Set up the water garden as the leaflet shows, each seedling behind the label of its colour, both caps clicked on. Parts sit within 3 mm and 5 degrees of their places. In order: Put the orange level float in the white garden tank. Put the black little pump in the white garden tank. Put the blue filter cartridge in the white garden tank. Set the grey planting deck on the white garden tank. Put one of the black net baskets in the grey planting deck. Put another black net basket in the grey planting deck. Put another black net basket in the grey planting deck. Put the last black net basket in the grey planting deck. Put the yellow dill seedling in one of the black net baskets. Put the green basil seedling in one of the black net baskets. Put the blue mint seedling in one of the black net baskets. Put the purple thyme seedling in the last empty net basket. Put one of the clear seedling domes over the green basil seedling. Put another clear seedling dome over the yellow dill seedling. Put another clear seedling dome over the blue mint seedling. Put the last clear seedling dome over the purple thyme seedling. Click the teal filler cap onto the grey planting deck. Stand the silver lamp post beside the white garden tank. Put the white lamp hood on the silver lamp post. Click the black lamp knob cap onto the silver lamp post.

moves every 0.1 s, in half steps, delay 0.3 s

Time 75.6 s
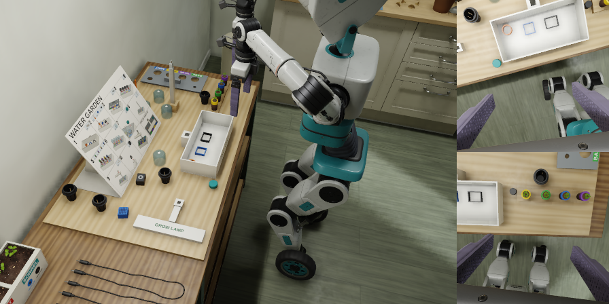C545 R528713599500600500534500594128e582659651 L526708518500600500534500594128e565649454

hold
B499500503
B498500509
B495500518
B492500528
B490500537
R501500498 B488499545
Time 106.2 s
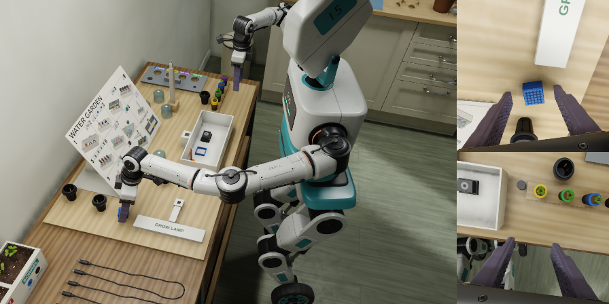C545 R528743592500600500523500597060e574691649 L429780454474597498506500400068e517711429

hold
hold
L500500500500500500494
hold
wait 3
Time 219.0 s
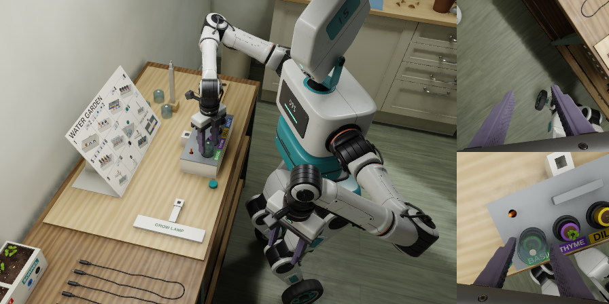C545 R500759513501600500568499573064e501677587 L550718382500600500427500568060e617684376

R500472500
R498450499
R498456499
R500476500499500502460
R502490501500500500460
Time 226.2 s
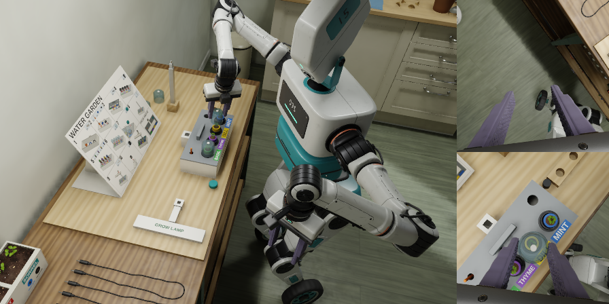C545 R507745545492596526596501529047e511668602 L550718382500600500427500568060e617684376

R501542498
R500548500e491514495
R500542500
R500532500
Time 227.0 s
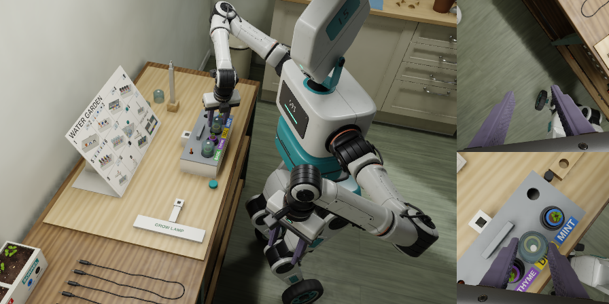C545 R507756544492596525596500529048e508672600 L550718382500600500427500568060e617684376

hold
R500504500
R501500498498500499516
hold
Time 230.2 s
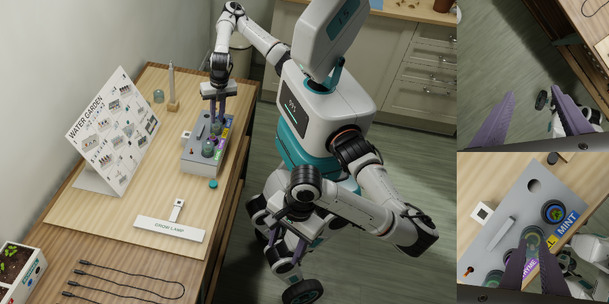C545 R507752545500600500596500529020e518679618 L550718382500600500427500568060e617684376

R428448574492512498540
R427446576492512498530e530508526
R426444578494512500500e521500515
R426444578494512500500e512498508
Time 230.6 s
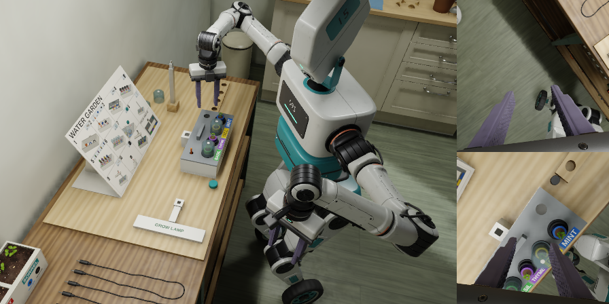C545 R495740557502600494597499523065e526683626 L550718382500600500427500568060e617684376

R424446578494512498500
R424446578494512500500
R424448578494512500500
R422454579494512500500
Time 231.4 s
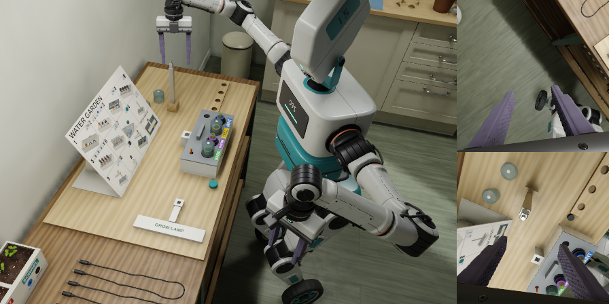C545 R463717592502598480600499505084e528681627 L550718382500600500427500568060e617684376

R454594541498508501500e485524495
R465612531e495532503
R474618525499504502500
R477618520498504501500
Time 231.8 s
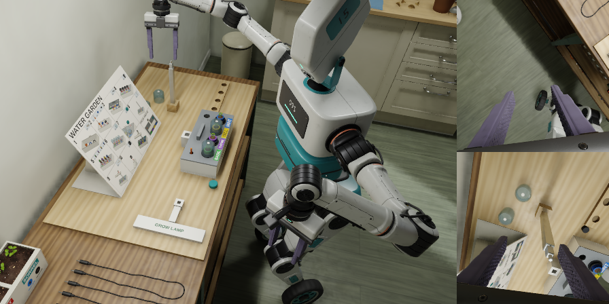C545 R449726605501597475600499497084e521681622 L550718382500600500427500568060e617684376

R479614521498504501500
R482598518
R486576512499502502500
R491542508
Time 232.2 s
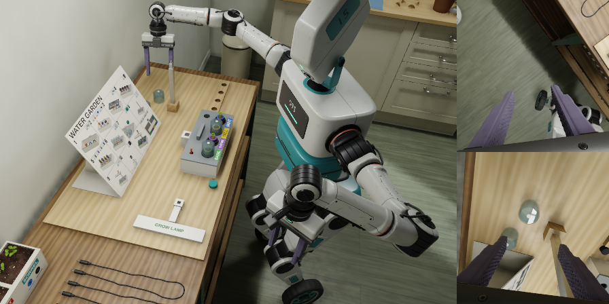C545 R444752611500596473600499494084e519689622 L550718382500600500427500568060e617684376

hold
R498500499
hold
R500504500
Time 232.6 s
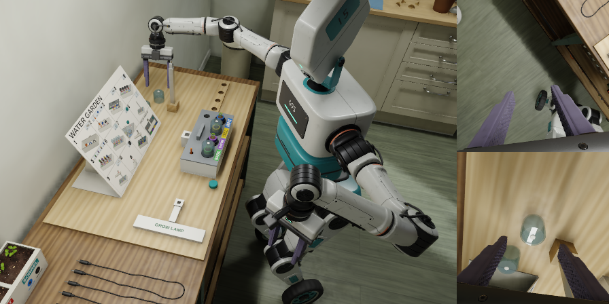C545 R441765614499596473600499493084e516696620 L550718382500600500427500568060e617684376

R500528500502500501500
R499554502504500501500
R499558502
R500544500
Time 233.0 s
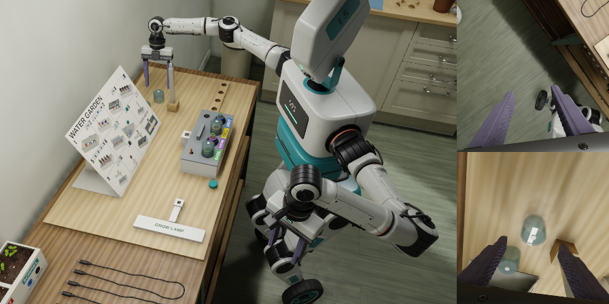C545 R441766613498596473600500493084e516696620 L550718382500600500427500568060e617684376

R500522500
R500506500
hold
R500500500500500500461
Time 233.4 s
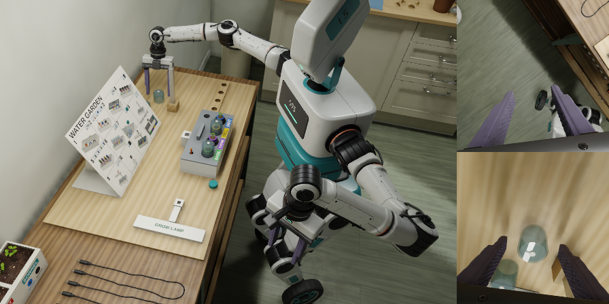C545 R441777614498597474600500493084e516700620 L550718382500600500427500568060e617684376

hold
hold
hold
hold
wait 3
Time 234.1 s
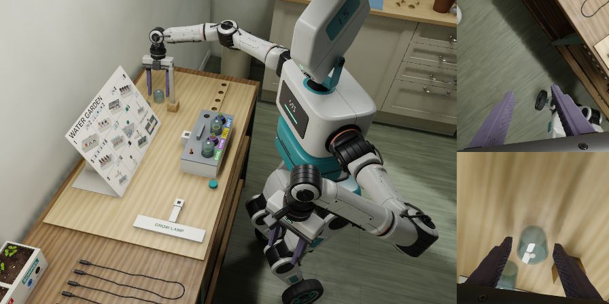C545 R441777614498597474600500493057e516700620 L550718382500600500427500568060e617684376

R500466487500496500500
R499430475500488500500
R502406465500482500500
R503394457501478498500e492456485
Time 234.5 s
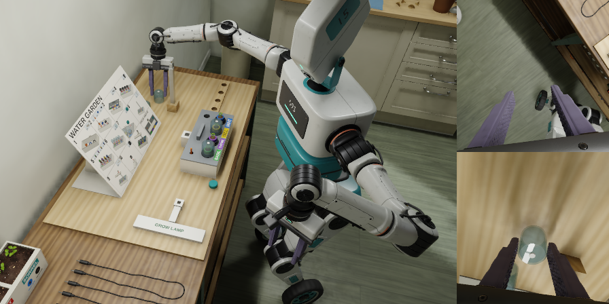C545 R441777613498597475600500493047e516700620 L550718382500600500427500568060e617684376

R504390453501476498500e488450478
R504392451500474500500
R507410450500470500500
R511430443500466500500
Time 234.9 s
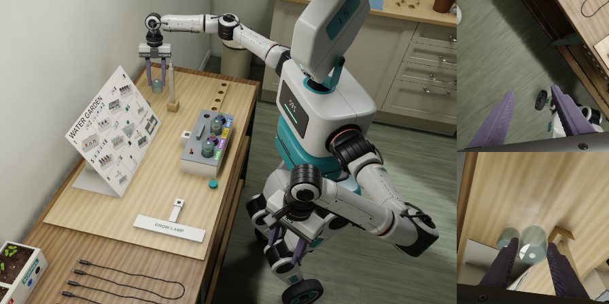C545 R441755605502597475600500508047e516692619 L550718382500600500427500568060e617684376

R518464426501452498500
R528490408499438498500
R538506403498430499500
R546512409500428500500
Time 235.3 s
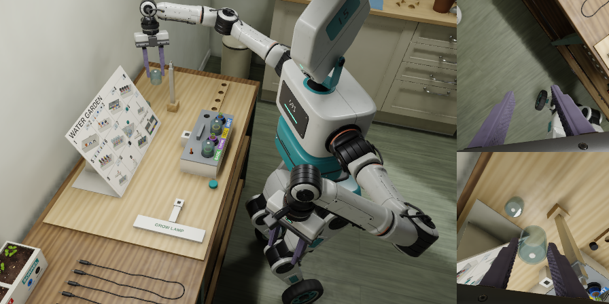C545 R443737593508597476595501532047e513684614 L550718382500600500427500568060e617684376

R553512422500428500500
R561512431499426498500e497494491
R570512442499426498500
R577510452498428499500
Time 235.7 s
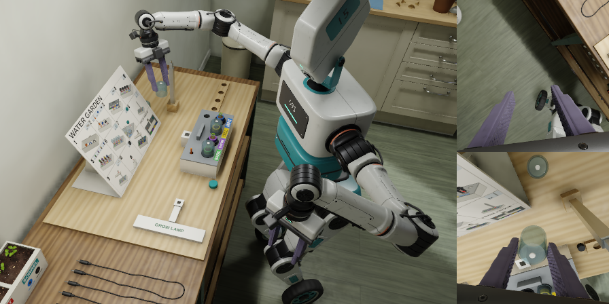C545 R452738572519597484565500576047e510683609 L550718382500600500427500568060e617684376

R586510465498428499500
R593510476500428500500
R601512484501428498500
R609512493499428498500e521498527
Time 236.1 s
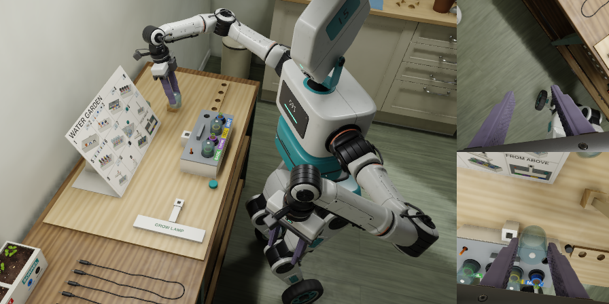C545 R468741560525597497513500599047e510682609 L550718382500600500427500568060e617684376

R613512505499430498500
R613510513501434498500
R598508515501446498500
R575506514499460498500
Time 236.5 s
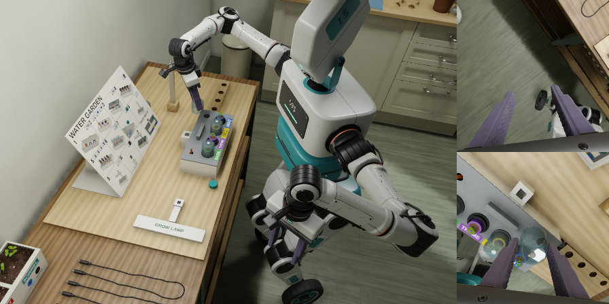C545 R491744557522597511458499591047e513683614 L550718382500600500427500568060e617684376

R541504508499480498500
hold
R500500500501500498500
hold
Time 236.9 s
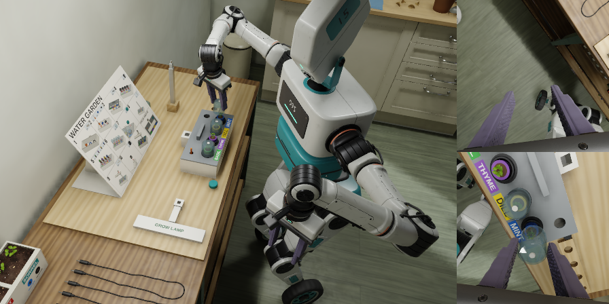C545 R511745560517597519427499569047e518684620 L550718382500600500427500568060e617684376

R500504500
R500522500
R500540500499502498500
R500546500e499510502
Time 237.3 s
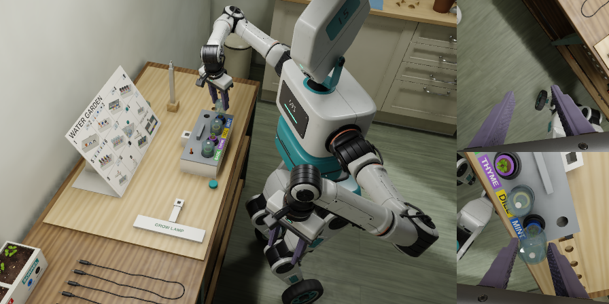C545 R511745560517597519427499568047e518685620 L550718382500600500427500568060e617684376

R500542500
R500532500
R500524500
hold
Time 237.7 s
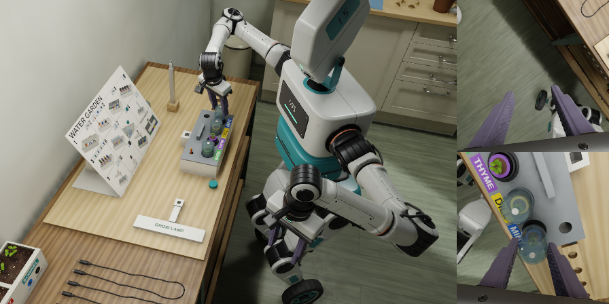C545 R511754560519597518428501569047e518687620 L550718382500600500427500568060e617684376

R499510502
hold
hold
R500502500
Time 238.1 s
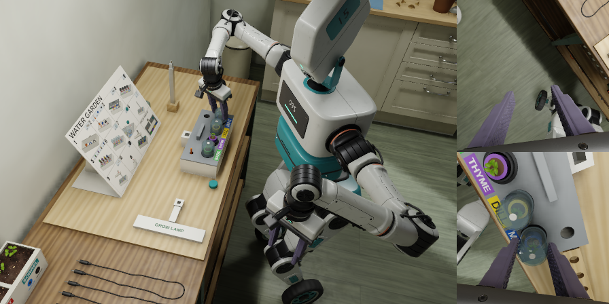C545 R511757560518597519427501569048e517688620 L550718382500600500427500568060e617684376

R500500500499500502516
hold
hold
hold
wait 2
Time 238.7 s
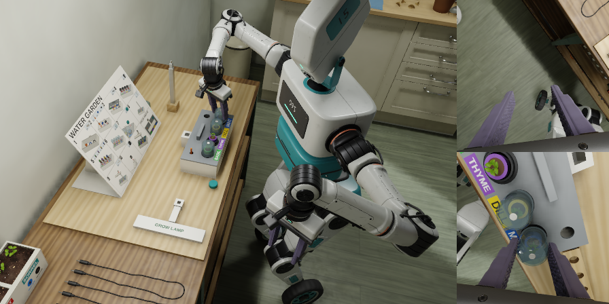C545 R511757560518597519427500569048e517688620 L550718382500600500427500568060e617684376

R500494500
R500470500
R498450499498500501500
R498460499488500513500
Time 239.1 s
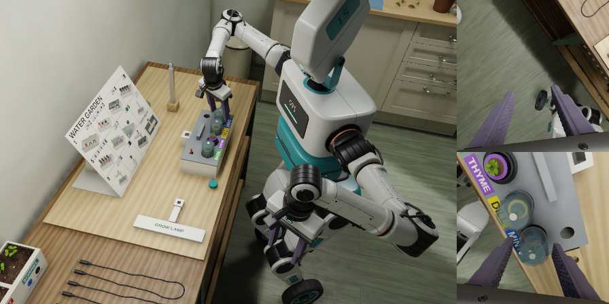C545 R511758560518597518427500569064e518688621 L550718382500600500427500568060e617684376

R500482500477500522460
R502496501474500524460
R500502500480500519460
R498502499491500510500
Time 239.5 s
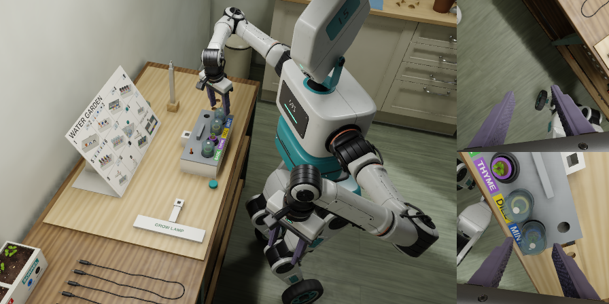C545 R511750560513598514427500569064e521687623 L550718382500600500427500568060e617684376

R498498499
R500498500500500500473
R500502500
R500512500
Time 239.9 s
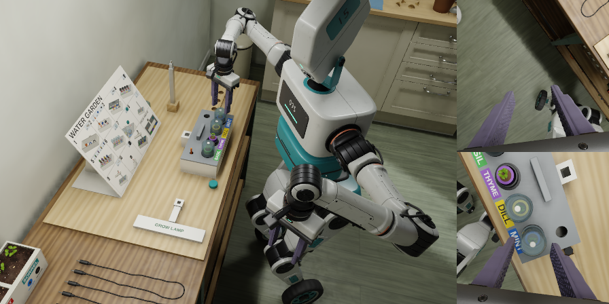C545 R511750560500600500427500569047e531691632 L550718382500600500427500568060e617684376

R500524500
R502530501
R500530500
R498530499
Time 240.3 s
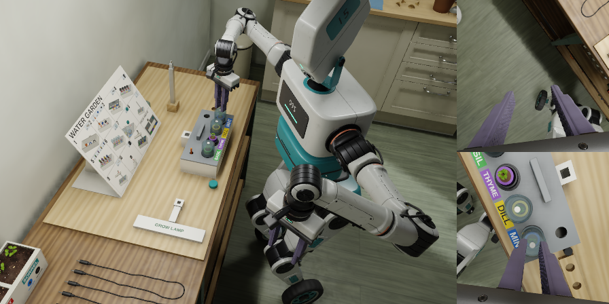C545 R511750560499600500427500569020e531691632 L550718382500600500427500568060e617684376

hold
hold
hold
R500496500
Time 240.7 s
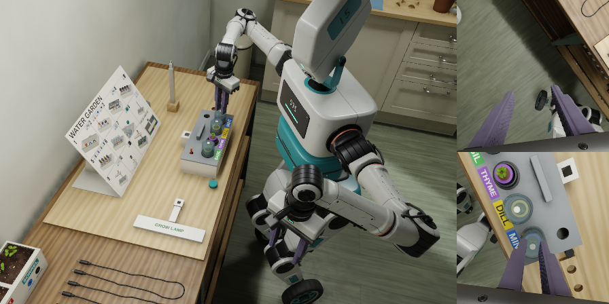C545 R511753560499600500427499569020e531692632 L550718382499600500427500568060e617684376

R496472501498504499540
R474460511501526498540
R451466523504550495540e492484491
R434472530507564492540e490482493
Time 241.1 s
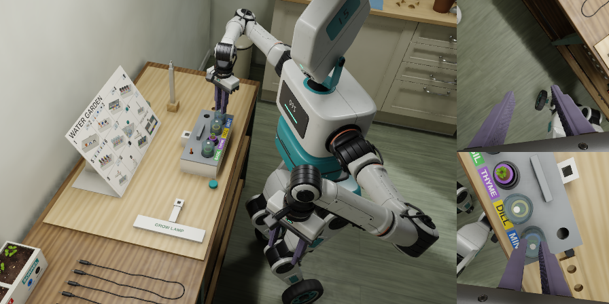C545 R511752560500600500428500569020e531692632 L550718382500600500427500568060e617684376

R429470533505570489539
R429470533503572489500
R430470531503572490500
R428470531501572490500
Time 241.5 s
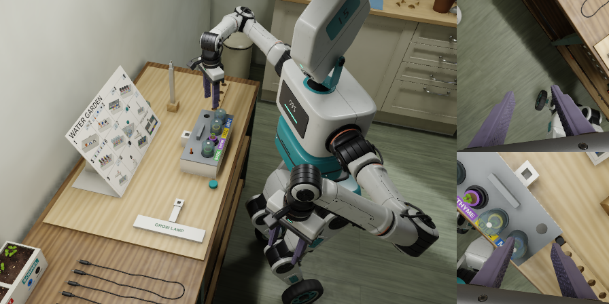C545 R499744565506600502460500592060e529689631 L550718382500600500427500568060e617684376

R427470528499572489500
R427470528499572489500e481482480
R427470528497572491500e483480480
R425470528496572493500
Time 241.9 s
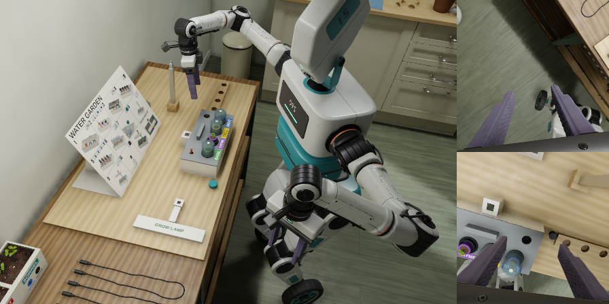C545 R484737572515599497515501599085e525687627 L550718382500600500427500568060e617684376

R425472528494572492500
R423472527493572494500
R421472526491572495500
R419478526490572497500
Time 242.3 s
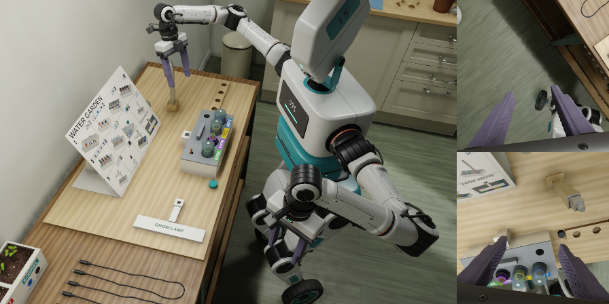C545 R467730579519597484565500576085e521684622 L550718382500600500427500568060e617684376

R419490526490572497500
R426520524492564500500
R435554520493556502500
R446586519493546502500
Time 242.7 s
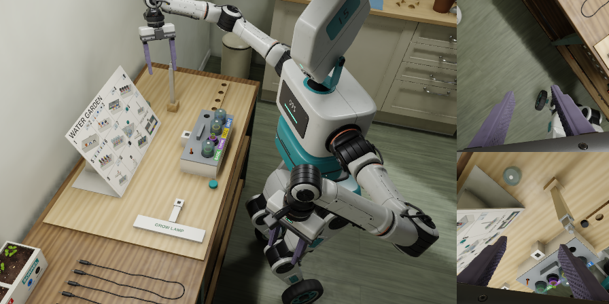C545 R450725585510594469595500530085e515682616 L550718382500600500427500568060e617684376

R456606516495536503500e506536516
R462614514495532503500
R465612512495530503500
R469598512497526503500
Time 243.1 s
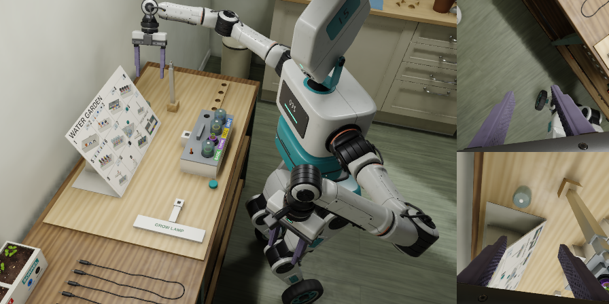C545 R437739589497592462600500490085e513687615 L550718382500600500427500568060e617684376

R476576510497520503500
R488540507499512502500
R495512503
hold
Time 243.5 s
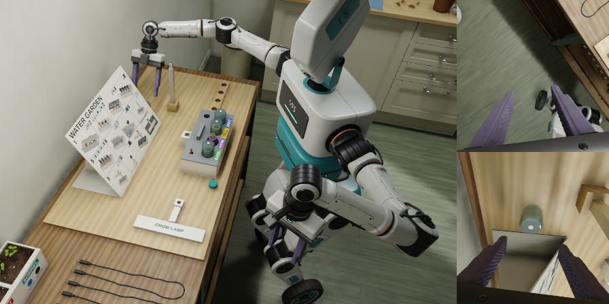C545 R430762592487591461595500469085e513695617 L550718382500600500427500568060e617684376

hold
R500528500498498499500
R500556500
R500558500
